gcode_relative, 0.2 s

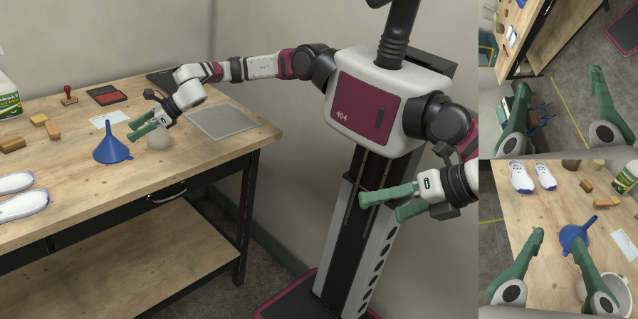R 499 -479 133, 70 -43 -57, -53 -85 0, 50. L 379 250 308, 22 -66 -72, -81 30 -51, 100. Camera 970 494 792, -56 -60 -57, -77 64 7

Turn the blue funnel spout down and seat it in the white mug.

T1 G91 G1 X0.3 Y0.3 Z0.0
T2 G91 G1 X0.7 Y-0.2 Z-0.1
